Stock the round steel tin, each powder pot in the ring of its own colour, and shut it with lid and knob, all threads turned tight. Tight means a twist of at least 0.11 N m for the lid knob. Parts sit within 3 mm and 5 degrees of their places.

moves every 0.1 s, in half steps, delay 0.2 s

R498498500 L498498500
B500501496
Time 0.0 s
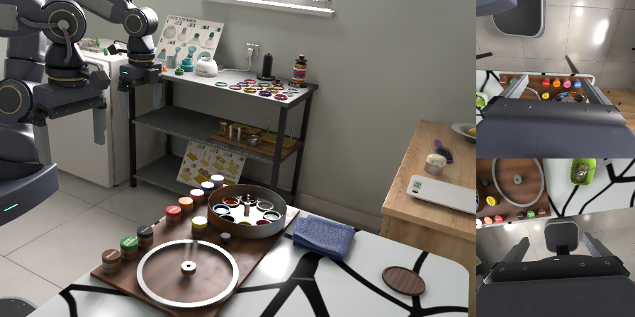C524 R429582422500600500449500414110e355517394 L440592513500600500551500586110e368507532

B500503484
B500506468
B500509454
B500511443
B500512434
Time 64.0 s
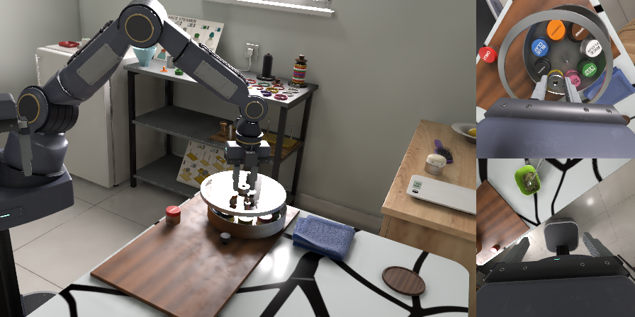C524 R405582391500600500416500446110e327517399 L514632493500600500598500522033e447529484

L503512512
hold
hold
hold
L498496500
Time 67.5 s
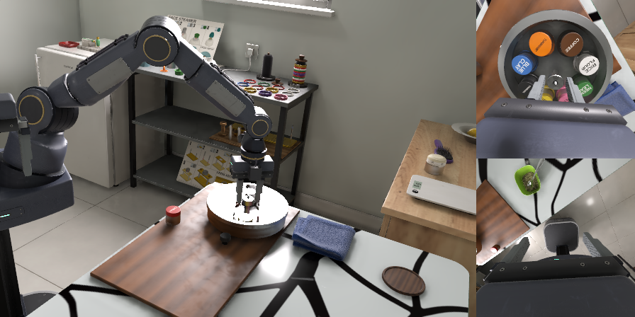C524 R405582391500600500416500446110e327517399 L517646499500600500598500522042e456539487

L493454489500476500500e482478484
L488452479500452500500e479474475
L484464468500428500500e480480467
L480482460500416500500e482488460
L479492457500410500500e485492456
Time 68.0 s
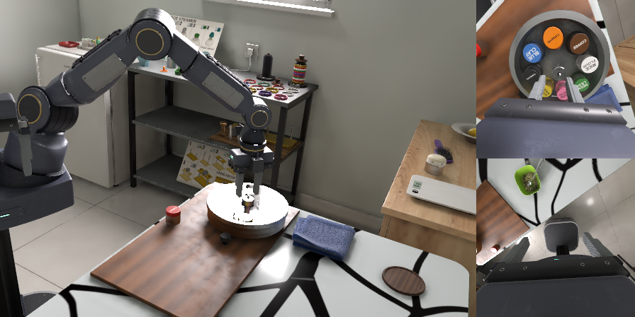C524 R405582391500600500416500446110e327517399 L515639497500600500592500539040e452535484

L481498458500410500500e487498454
L480498460500410500500e485500454
L480498460500410500500e485500454
L478498459500410500500e483502452
L479498457500410500500e481504452
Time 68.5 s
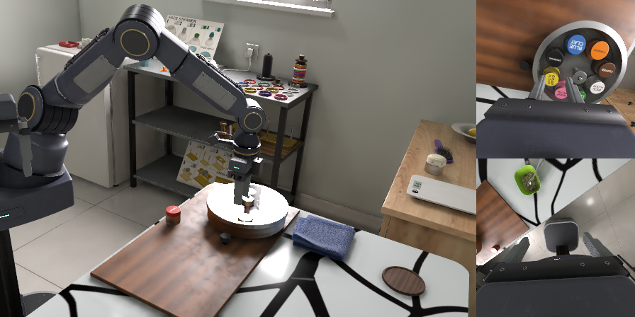C524 R405582391500600500416500446110e327517399 L510637484500600500528500596040e448533473

L479498457500410500500e482506450
L481498458500408500500e480508449
L478502459500408500500e482512448
L480516462500412500500e486520450
L480532460500416498500e492528449
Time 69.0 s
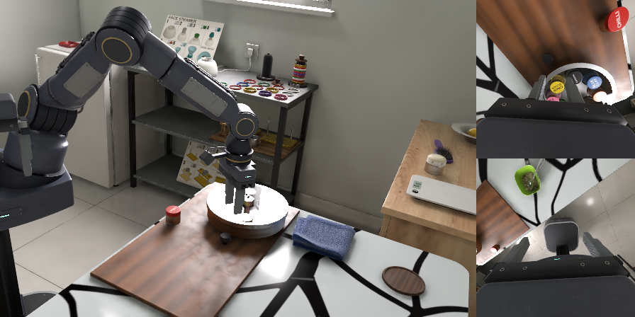C524 R405582391500600500416500446110e327517399 L506637474500600500455500589040e443533460

L485546472500440500500e503534460
L492548485498466500500e511534475
L496534498498488500500e511524489
Le504510496
L498500502500500498500
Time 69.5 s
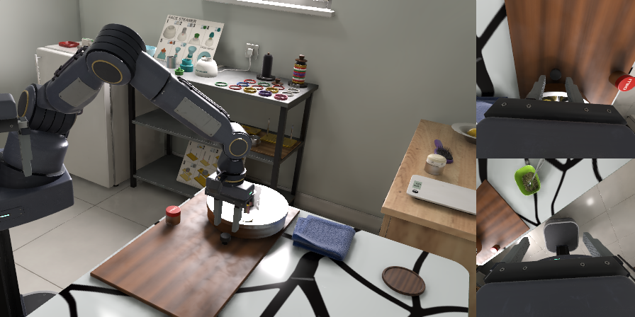C524 R405582391500600500416500446110e327517399 L502647466500600500412500547040e442540449

hold
L498498500500500500500
hold
hold
L498512500
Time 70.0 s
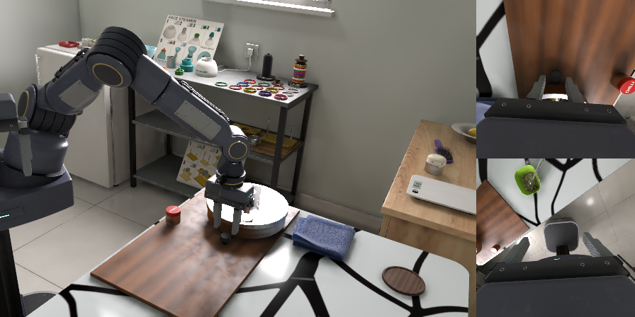C524 R405582391500600500416500446110e327517399 L502648466500600500411500546040e442542448

L498530500
L498536502
L498526500
L498512500
hold
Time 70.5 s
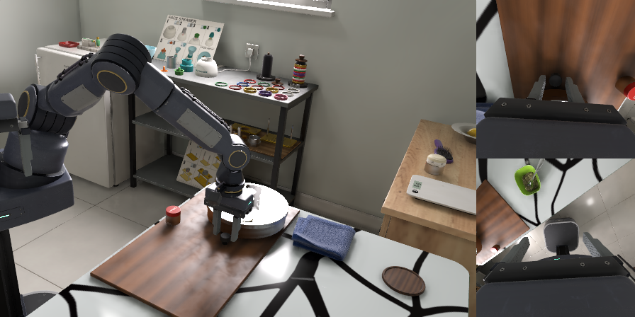C524 R405582391500600500416500446110e327517399 L502653466500600500411500546040e444545448

hold
L498498502500500500479
hold
hold
hold
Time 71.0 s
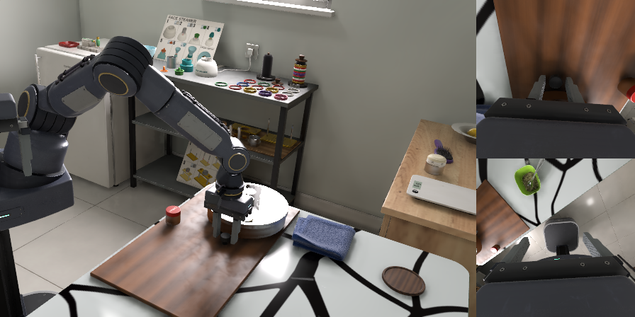C524 R405582391500600500416500446110e327517399 L502655466500600500411500546040e445546448

hold
hold
L498494500
L498472500500500500490
L498444502500498500500
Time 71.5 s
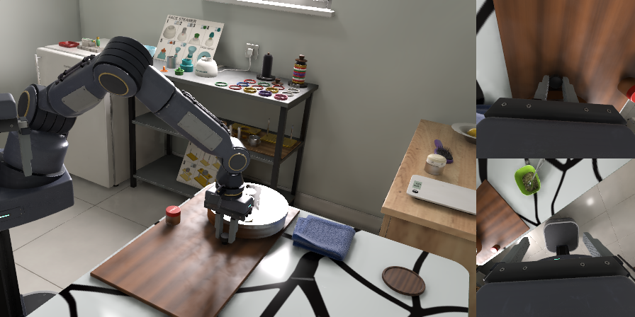C524 R405582391500600500416500446110e327517399 L502655466500600500411500546026e445546448

L501422510500478500500
L507414525500450500500
L512432536500426500500
L515456542500412500500
L517478544500408500500e513522491
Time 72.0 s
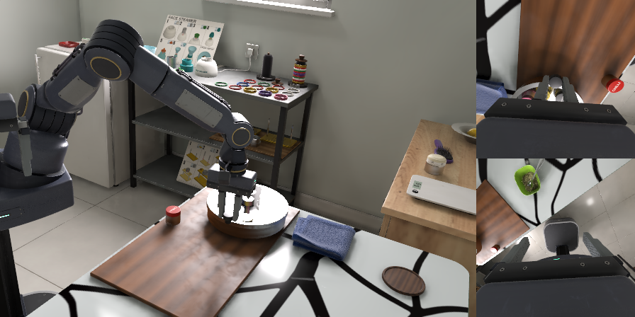C524 R405582391500600500416500446110e327517399 L504639469500600500403500524026e441539450

L517486544500406500500
L517492544500406500500
L517494546500406498500
L517496546502406498500
L517498544500404500500e526536503
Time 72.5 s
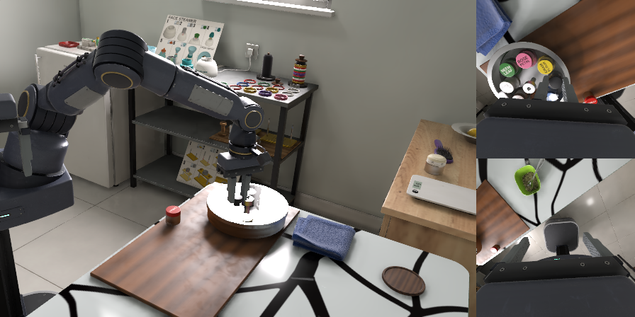C524 R405582391500600500416500446110e327517399 L508634479500600500413499451026e444543449

L517500544500404500500e528540505
L517500544500408500500e527536509
L515500544500410498500e527532513
L513500542500412498500e526530515
L512504534500426500500
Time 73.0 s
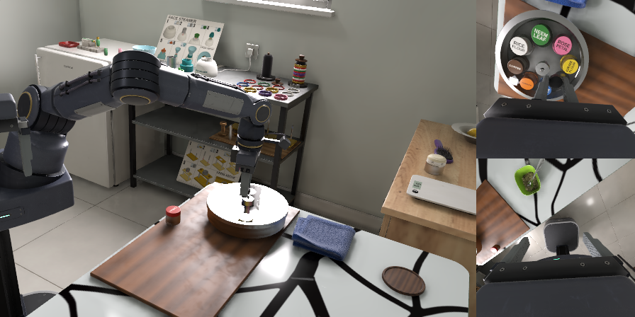C524 R405582391500600500416500446110e327517399 L514634492500600500489500401026e451551451

L509506525500448500500
L502504514500470500500
hold
L498498500
hold
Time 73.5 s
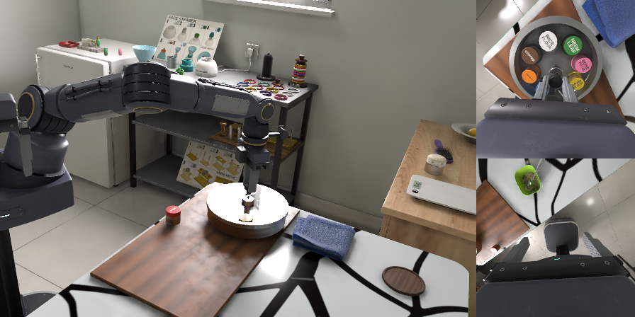C524 R405582391500600500416500446110e327517399 L517636499500600500537500407026e455557454

hold
hold
hold
L498502502
L498506502
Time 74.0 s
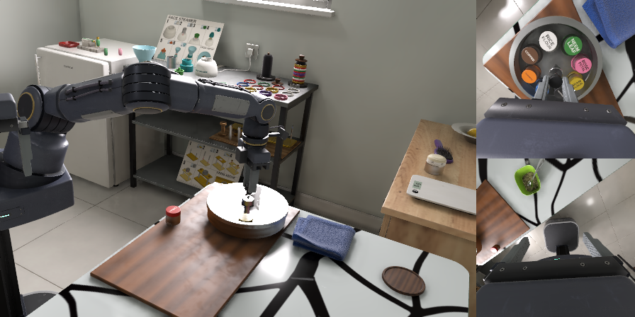C524 R405582391500600500416500446110e327517399 L517636499500600500538500408026e456557454

L498510500
L496510500
L496508502
L498508502
L498508500
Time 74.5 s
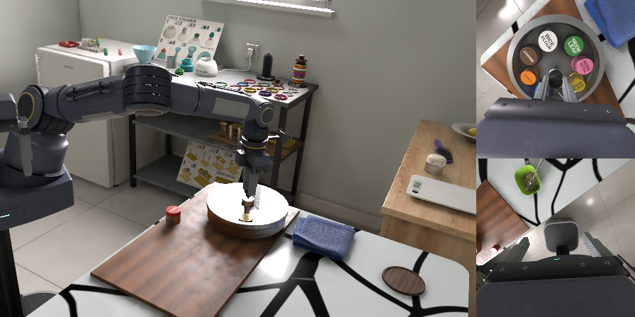C524 R405582391500600500416500446110e327517399 L516638499500600500538500407026e456558454

L498506502
hold
L498498502
hold
hold
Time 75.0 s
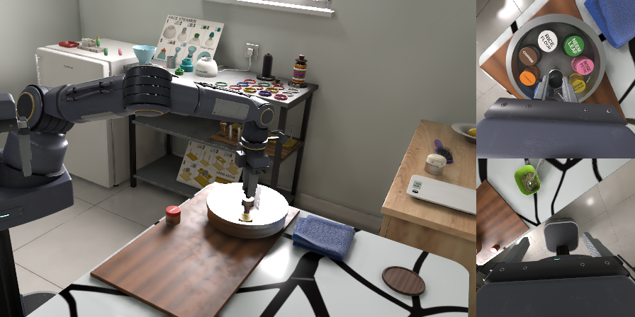C524 R405582391500600500416500446110e327517399 L517639499500600500538500407026e456559454

hold
hold
hold
L498498502500548498500
L498498502500598498500
